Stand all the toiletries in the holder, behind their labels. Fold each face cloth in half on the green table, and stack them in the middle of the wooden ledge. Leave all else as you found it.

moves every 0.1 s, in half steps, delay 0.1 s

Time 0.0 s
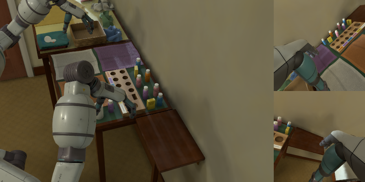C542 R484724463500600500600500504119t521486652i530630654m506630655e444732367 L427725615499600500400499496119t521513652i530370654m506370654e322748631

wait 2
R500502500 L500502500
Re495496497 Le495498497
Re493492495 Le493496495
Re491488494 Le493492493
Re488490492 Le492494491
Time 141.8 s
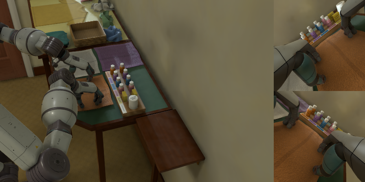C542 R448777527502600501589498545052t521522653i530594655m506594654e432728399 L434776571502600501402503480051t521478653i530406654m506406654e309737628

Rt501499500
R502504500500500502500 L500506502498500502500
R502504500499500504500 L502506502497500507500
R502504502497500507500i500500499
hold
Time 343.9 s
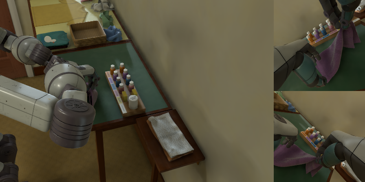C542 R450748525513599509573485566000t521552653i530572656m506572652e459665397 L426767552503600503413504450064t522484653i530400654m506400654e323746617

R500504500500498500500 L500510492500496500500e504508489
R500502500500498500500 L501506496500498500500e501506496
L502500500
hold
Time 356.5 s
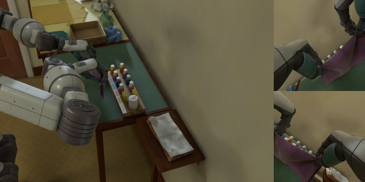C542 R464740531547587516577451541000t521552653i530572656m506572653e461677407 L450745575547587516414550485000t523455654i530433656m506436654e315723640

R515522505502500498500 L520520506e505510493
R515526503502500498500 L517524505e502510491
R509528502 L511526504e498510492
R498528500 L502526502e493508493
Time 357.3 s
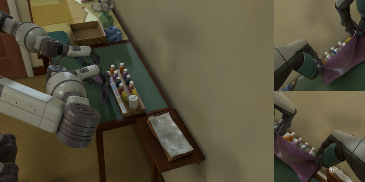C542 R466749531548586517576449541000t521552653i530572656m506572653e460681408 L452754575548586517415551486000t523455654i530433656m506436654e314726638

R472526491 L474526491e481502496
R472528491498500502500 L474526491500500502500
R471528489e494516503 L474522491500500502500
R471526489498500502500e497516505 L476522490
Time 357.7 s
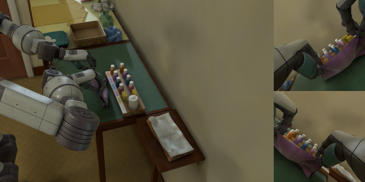C542 R460755529547587516577451541000t521552653i530572656m506572653e459686409 L447759574547587516414549485000t523455654i530433656m506436654e310726637

R474524491498500502500e496516503 L476518492498500502500
R474524491e494520503 L476522492
R474522493498500502500e494516503 L478516492498500502500
R474522491e494516503 L478518492
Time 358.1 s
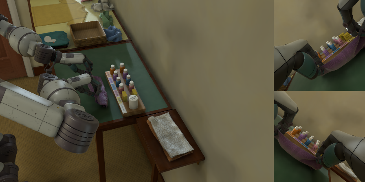C542 R454760527546587515577452542000t521552653i530572656m506572653e458690409 L442764572546587516414548485000t523455654i530433656m506436654e306727636

R474522491499500504500e494518501 L476518492501500504500
R474522491e494518501 L476520492
R474520491e494518501 L478516492498500502500
R474518491498500502500e494516501 L478516492498500502500
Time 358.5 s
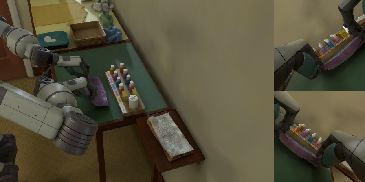C542 R449765525544589515578454542000t521552653i530572656m506572653e457693410 L437767570544588516413546485000t523455654i530433656m506436654e303727636

R474522491499500504500e494516501 L476516492499500504500
R474520491497500507500e496514501 L476514492497500507500
R474520491498500509500e496512499 L476514492496500509500
R474520491496500511500e496512499 L476516490496500511500
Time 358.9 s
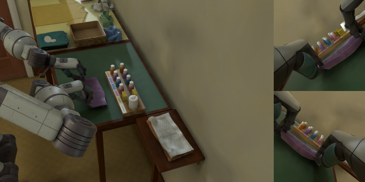C542 R443769524541590514580457543000t521552653i530572656m506572653e456696410 L432770569541590514411543484000t523455654i530434656m506436654e301726636

R474518491496500511500e494510499 L478512490498500511500
R471518489496500509500e494510499 L476512492498500511500
R469516490498500509500e496508499 L476510492498500511500
R472514491496500511500 L474510493496500511500
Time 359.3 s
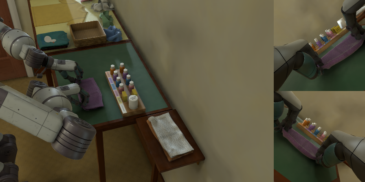C542 R438772522536593512582463543000t521552653i530572656m506572653e455698409 L428773567536593513409537483000t523455654i530434656m506436654e300726636

R474510493496500513500 L476508490494500511500
R478506494496500513500 L480506494496500511500
R482506493496500511500 L485504495496500511500
R487506494497500507500 L491502496498500509500
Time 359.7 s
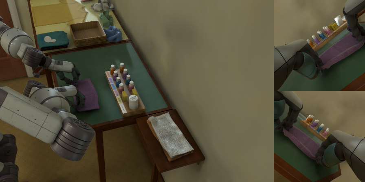C542 R432775520527596509585471544000t521552653i530572656m506572652e454699409 L423775565528595510406529482000t523455654i530434656m506436654e300724637

R491504498499500504500 L493502497
R496502499
L498500500500500502500
L500500500
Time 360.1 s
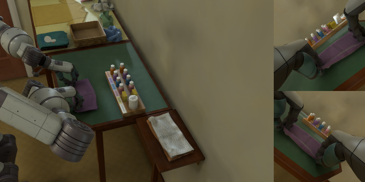C542 R431775519525596509586474544000t521552653i530572656m506572652e454700408 L421775565525596509405527482000t523455654i530434655m506436654e300724638

hold
hold
Rt502514495i500487495m500501500 Lt500483495i499511496m500501499
Rt501497499i500500498m500509501 Lt499498498i499496499m500490501
Rt501479501i500514499m500516502 Lt498515500i500481500m500479501
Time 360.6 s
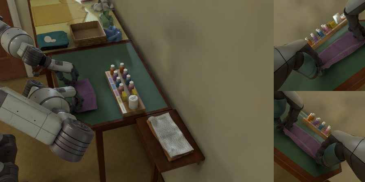C542 R431775519525596509586474544000t521552653i530572656m506572653e454700408 L421775565525596509405526482001t523456654i530434656m506435654e300724638

Rt501476500i499519499m500516501 Lt498522500i500477500m500475501
Rt500473500i500520500m500513501 Lt499523500i500478499m500480500
Rt499486500i500510500 Lt500514500i500488499
Rt499493500 Lt500511500m500497500
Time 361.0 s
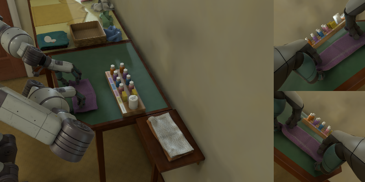C542 R431775519525596509586474544042t522528653i530591655m506591654e454699408 L422775565525596509405526482042t521472653i530410655m506409655e300724638

Rt500496500m500501500 Lt500509500i500499500
Rt500495500 Lt500509500
Lt501509500
Lt501509501
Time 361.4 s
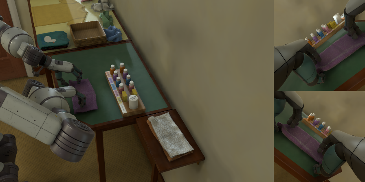C542 R431775519525597509586474544046t522526653i530592655m506592654e454699408 L422775565525597509405526482047t521475652i530407654m506408655e300724638

R500500500498500502500t500495501
L498502500498500502500
R502498500499500504500t499495501 L500500498497500505500
R502496502499500504500 L500498498497500505500t500507501
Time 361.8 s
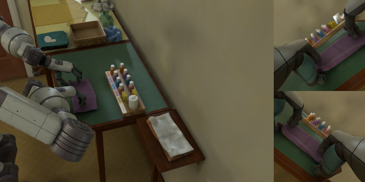C542 R431775519524597508586475544048t522524653i530592655m506592654e454699408 L422774565524597509405525482049t521477652i530407654m506408655e300724638

R504494501499500506500t499496501e506486501 L502496498497500507500t500506501
R504494501497500507500t500501500 L500496500498500509500t500503501
R506494501498500509500t500503500 L502494500498500509500t500499501
R509494502496500509500 L502494500498500509500t500494500
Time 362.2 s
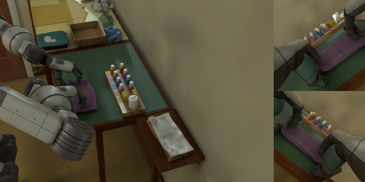C542 R431774519519598506587480545051t521521654i530592655m506592654e455696408 L421774565519598507404519481055t521483654i530407654m506408655e303724639

R508496500496500511500 L504494499496500509500
R511496502496500511500 L502498500496500511500t500495499
R511496502498500511500 L502498500496500511500
R511496502498500509500 L502498498496500509500
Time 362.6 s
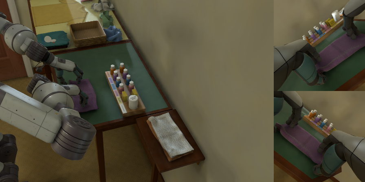C542 R432773520513599504588486545049t521523654i530592655m506593654e456694407 L421773564513599505403514481049t522478654i530407654m506408655e305724639

R508498500497500507500 L502496500496500509500
R506498501497500507500 L500498500498500509500
R504500501 L500498500499500506500
R504500501499500504500 L500500498499500504500
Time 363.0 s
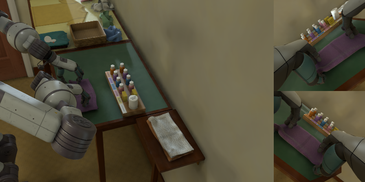C542 R434773520507600502589493545049t521523654i530592655m506593654e457692406 L421773564506600502402507481048t522476653i530407654m506408655e309723639

R504500499
hold
hold
hold
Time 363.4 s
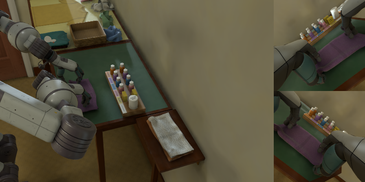C542 R434773520506600502589494545049t521523654i530592655m506593654e457691405 L421773564505600502402505481048t522476653i530407654m506408655e309723639

R500502500e502494502 L500504500
R500506500 L500506500
R500510500 L500510500
R498514500 L500512500
R500510500 L500510500
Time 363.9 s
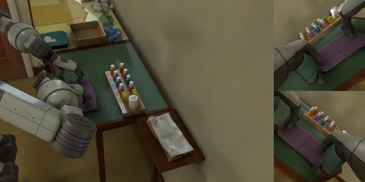C542 R434774520506600502589494545049t521523654i530592655m506593654e457691406 L421774564505600502402505481048t522476653i530407654m506408655e309724639

R500508500 L502508500
R500506500
R500506500500500502500 L500504500
R500502502 Lm500499500
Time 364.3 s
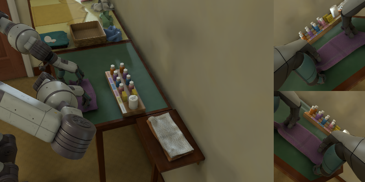C542 R434776520506600502589494545049t521523654i530592655m506593654e456692406 L421775564505600502402505481048t522476653i530408654m506408655e308724639

R502502502 L498502500
R503500506 L496502501
R505500507 L494500503i500501500
R508500509 L494500503
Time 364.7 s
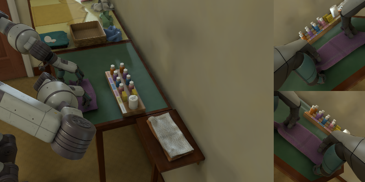C542 R435776520505600502589494545049t521523654i530592655m506592654e456692406 L421776564505600502402505481048t522476653i530407654m506408654e308724639

R507500507 L494502503
R507500507 L494502503
R507500507 L494502503
L494500503m499501500e500490508
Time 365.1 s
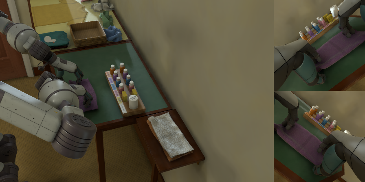C542 R436776522505600502589494545049t521523654i530592655m506592654e457692407 L420776564505600502402505481048t522476653i530408654m506407655e307723639

R503500504e503494506 L496502501
hold
hold
hold
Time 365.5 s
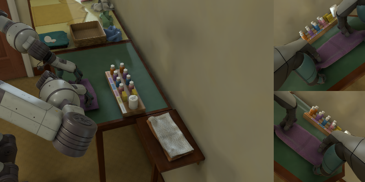C542 R437776522505600502589494545049t521523654i530592655m506592654e457691408 L419776565505600502402505481048t522476653i530408654m505407655e307722640

hold
R502500502500500498500t500503499i500498500m500499500 Lt500499500i500502500m500502499
R505502503501500496500t500506499i500495500m500495500 L502502502502500498500t500496500i500505500m501505500
R505502503501500496500i500495500 L506502501501500496500
R504502501501500496500t500504500i500495500m500496500 L506502501501500496500t500496500i500505500m500505500
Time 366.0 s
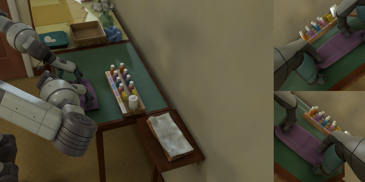C542 R437776523507600502589493545042t521527653i530589655m506590654e457692408 L420776565506600502402507481044t522474653i530410655m506409654e307722640

R505500503t500503500i500495500m500495500 L506502501t500496500i500505500m500505500
R505502503502500498500t500503500i500495500 L506502501500500498500i500505500m500505500
R507500503502500498500t500503500i500495500m500496500 L506502501500500498500t499497500i500505500m500505500
R507500503t500503500i500494500m500495500 L504502501502500498500t499496500i500505500m500505500
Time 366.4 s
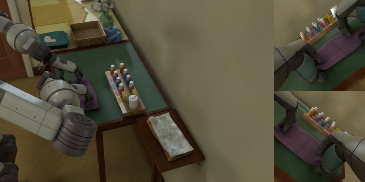C542 R438776523509600503589491545033t521530653i530583655m506584654e457692408 L421776565508600502402509481034t522470653i530416655m506415654e307723640

R507500503501500496500t500504500i500494500 L504500501502500498500i500505500m500505500
R505500503t500504500i500494500m500496500 L504502501502500498500t500496500i500505500m500505500
R504502501501500496500t500504500i500494500m500496500 L506502501501500496500t500496500i500506500m500505500
R505500503t500504500i500494500m500496500 L506502501t500496500i500506500m500505500
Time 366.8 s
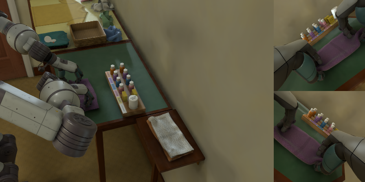C542 R440776524511599504588488545023t521534653i530577655m506579654e457693408 L422776565510599503402511481025t521466653i530421655m506420655e307723639

R505502503501500496500t500504500i500494499m500496500 L504502501501500496500t500496500i500506500m500505500
R505500503501500496500t500504500i500493499m500495500 L504502501501500496500t500495500i500507500m500506500
R505500503503500493500t500504500i500494500m500496500 L504502501501500494500t500495500i500507500m500506500
R505500503503500493500t500505500m500496500 L506502501503500493500t500495500i500508499m500506499
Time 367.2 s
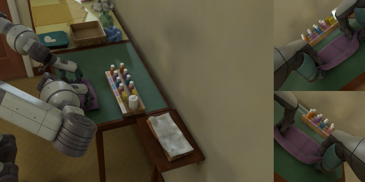C542 R441776524514599505588485545013t522538653i530570654m506574654e457694409 L424776565513599504403514481015t521462653i530427656m506426655e306724639

R505500503502500491500t500505500i500495500m500495500e501502506 L504502501503500493500t500495500i500508499m500506499
R505500503502500491500t500506500i500494499 L504502501503500493500t500494500i500508499m500506500
Rt499507499i500493499m500495500 L505504503503500493500t500493499i500507499m500505500
R502502502501500496500t499503499m500495500 L504504501t500496499i500507499m500506500
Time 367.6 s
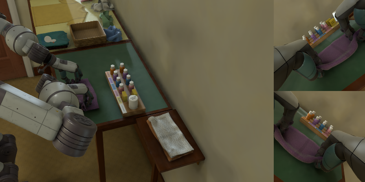C542 R442776525519598506587480545007t522540654i530566655m506570655e457694410 L424775565517598506403518481008t521460654i530433656m506431655e305724638

Ri500498499m500494500 L504506501501500496500m500507499
R504502501t500503499m500494499 Lt500491498m500502499
Rt500505499i500498499m500497499 Lt501483496i499508497m501503498
Rt501513497i500493498m500498498 L503506504t502476493i499512495m501505496
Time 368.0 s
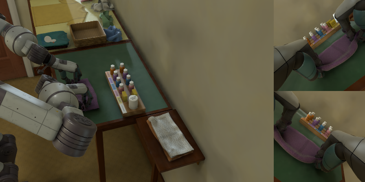C542 R442776525521598507587478545006t521538654i530563655m506565655e456694410 L425775565520598506404520482005t521462654i530437655m505436655e304724638

Rt502520494i499490496m501496497 Lt502474493i499513495
Rt502525493i499487495m501495497 Lt502475492m500506497
hold
Lt502475492i498513495
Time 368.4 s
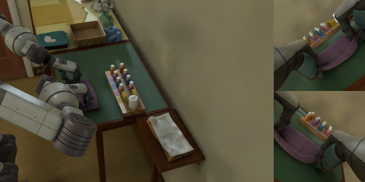C542 R442776525521598507587478545003t521540654i530563655m506564654e456694410 L425775566519598506404520481003t521461655i531438655m506437654e304724638

hold
hold
R502500500m500494498 L505502503
R502496502 L505498503502500498500
R502490502502500498500m500494497 L505492503
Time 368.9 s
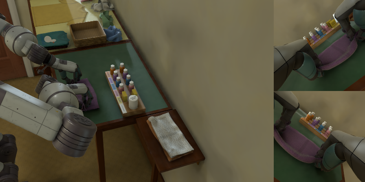C542 R442776525521598507587478545002t521540654i530562655m506564655e456694410 L425775566520598506404520481003t521460654i529438655m505437654e304724638

R502484502t502523493 L504484501503500495500
R502476500501500496500 L504476501503500493500
R506470501501500496500e508482500 L504472499
R509466502501498496500 L508466500503500493500
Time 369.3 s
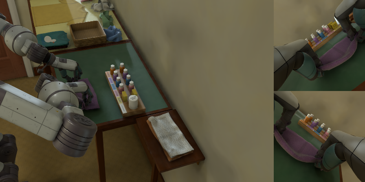C542 R443772525523597508586476544002t521541654i530562655m506564654e457694409 L426772566523597508405524482003t521460654i529437655m505437654e304724638

R511462502501498494500 L513462502503500493500
R513456502502500491500 L515456501504500491500e511492506
R516450501504500489500 L517450503504500489500e514492508
R523444502504500489500e507472495 L523446502504500489500e517496505
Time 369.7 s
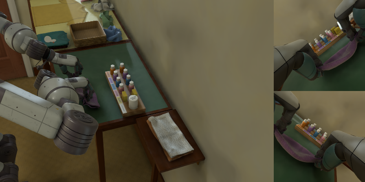C542 R446762526528595510585470544002t521541654i530562655m506564654e458689408 L429762567529595510406530482002t520460654i529437655m505437654e306723639

R526444499502500489500e508468490 L526444497502500489500e522502500
R536436495504500489500e504460481 L535436493504500489500
R538438487504500491500e500458469 L541438488504500491500
R545434479504500489500e498454458 L547436479504500491500
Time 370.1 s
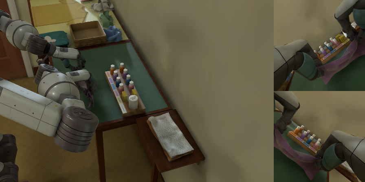C542 R453750525535593512582463544002t521541654i530562655m506564654e459681404 L436750566535593512409537483002t520460654i529437655m505437654e313725639

R552434472504500489500e493450451 L552434472504500489500
R555434467502500489500e487450441 L555434467504500489500
R558434464504500491500e479452435 L558434464504500489500
R562436462504500491500e475452433 L562436460504500489500
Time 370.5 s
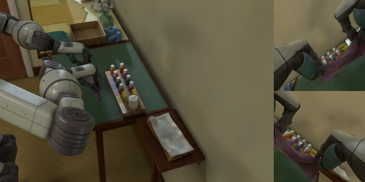C542 R464736519542590514579457543002t521541654i530562655m506564654e457671393 L447737560542590514411544484002t520460654i529437655m505437654e328730633

R563444457502500491500e472456430 L563442457504500491500
R567446455502500491500e466462431 L569448456504500491500
R570454452502500491500e462466430 L571456454502500491500
R574466449503500493500e460470430 L574468449503500493500
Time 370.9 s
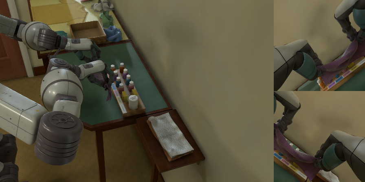C542 R477726510546587516577452542001t521541654i530562655m506564654e450663379 L460726551547587516414549485002t520459654i529437655m505437654e346734624

R578474448503500495500e459474435 L575474447503500493500
R577486447504500497500e458482439 L579486446
R579490444501500496500e459486445 L579492446501500496500
R579498444501500496500e462488450 L579498446
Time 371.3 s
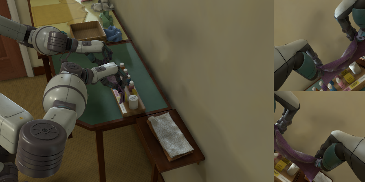C542 R491722501548586517576449541001t521541654i530562655m506564654e444659370 L474722542549586517415551486002t520459654i529437655m505437654e360736616

R579500444 L579500444501500496500
R579498444502500498500 L579498444
R579500444502500498500 L579500444501502496500e561496446
R579498444503500495500 L579500446e559490448
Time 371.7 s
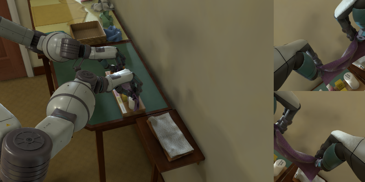C542 R507722490550585517575448541001t521541654i530562655m506564654e437658361 L490722531550585518416552486002t520459654i529436655m505437654e374737603

R579500444 L579500446501500494500e557490446
R579500444501500496500 L577502445e556490442
R579500442 L579502446e554488443
R579498444501500496500 L579500446499502496500e552484441
